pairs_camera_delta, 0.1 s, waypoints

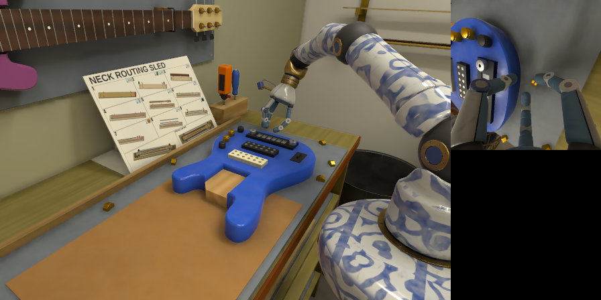R 153 -85 1046, -40 90 16, 71 20 68, 34, tips 0 -25 146, 22 12 146, -21 12 146. Base. Camera 459, 3 -89 -45

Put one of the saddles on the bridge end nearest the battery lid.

position x=+0 y=+8 z=+2 rotation rx=-0.1 ry=-0.1 rz=+0.0 grip=+1 thumb thumb_x=+0 thumb_y=+0 thumb_z=+0 index index_x=+1 index_y=+0 index_z=+0 middle middle_x=-1 middle_y=+0 middle_z=+0 | base forward=+0 left=+1 turn_left=+0.0
